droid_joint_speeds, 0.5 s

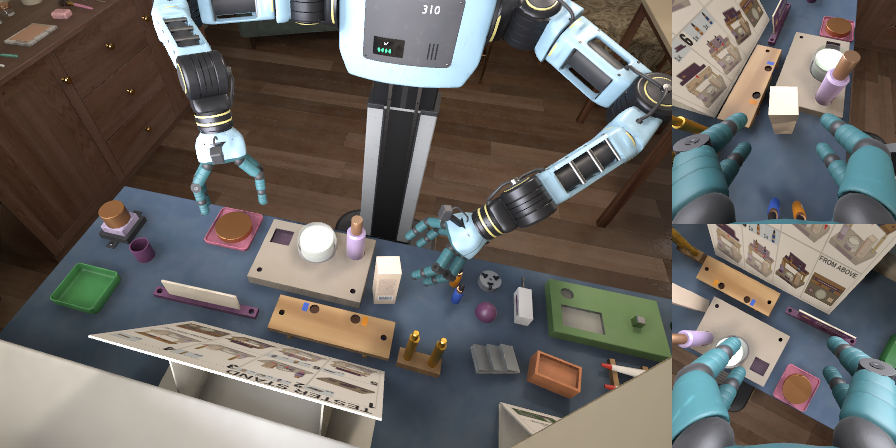R joints 97 67 -95 109 -92 70 -75, 524 -260 253, 32 17 -93, 46 -89 0, 89, tips 19 -53 131, 19 53 131, -19 53 131, -19 -53 131. L joints 67 55 -84 101 -76 44 -134, 502 102 151, 17 -67 -72, -97 -25 0, 76, tips 18 46 131, 19 -46 131, -19 -45 131, -19 45 131. Torso joints 753. Base. Camera 967 46 792, -61 -15 -77, -23 97 0

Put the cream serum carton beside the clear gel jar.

[0.00, 0.00, 0.00, 0.00, 0.00, 0.00, 0.00, 0.21, 0.000, 0.000, 0.000, 0.000, 0.000, 0.000, 0.000, 0.000, 0.000, 0.000, 0.000, 0.000, -0.04, -0.15, -0.03, -0.10, -0.06, -0.08, 0.03, 0.41, 0.000, -0.007, -0.001, 0.000, 0.013, 0.000, 0.000, 0.011, 0.000, 0.000, -0.011, 0.000, 0.000, 0.000, 0.000, 0.000]
